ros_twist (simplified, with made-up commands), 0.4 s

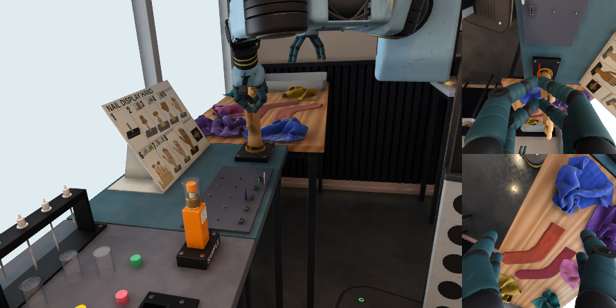R 463 -401 1118, 0 0 -100, 67 74 0, 112, tips 19 -66 131, 19 66 131, -19 66 131, -19 -66 131. L 422 150 1056, 15 -44 -89, 95 32 0, 0, tips 18 5 130, 19 -7 131, -19 -5 130, -19 5 130. Base. Camera -27 976 1275, 51 -78 -36, -85 -52 -7

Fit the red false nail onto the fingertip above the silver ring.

right_twist: {linear: {x: 0.000, y: -0.001, z: 0.000}, angular: {x: 0.00, y: 0.00, z: 0.00}}
right_gripper: {position: 0.112}
right_thumb: {thumb_x: 0.000, thumb_y: 0.000, thumb_z: 0.000}
right_index: {index_x: 0.000, index_y: 0.000, index_z: 0.000}
right_middle: {middle_x: 0.000, middle_y: 0.000, middle_z: 0.000}
right_ring: {ring_x: 0.000, ring_y: 0.000, ring_z: 0.000}
left_twist: {linear: {x: 0.092, y: -0.189, z: 0.105}, angular: {x: 0.00, y: 0.00, z: -0.02}}
left_gripper: {position: 0.000}
left_thumb: {thumb_x: 0.000, thumb_y: 0.000, thumb_z: 0.000}
left_index: {index_x: 0.000, index_y: 0.000, index_z: 0.000}
left_middle: {middle_x: 0.000, middle_y: 0.000, middle_z: 0.000}
left_ring: {ring_x: 0.000, ring_y: 0.000, ring_z: 0.000}
cmd_vel: {linear: {x: 0.000, y: 0.000}, angular: {z: 0.000}}
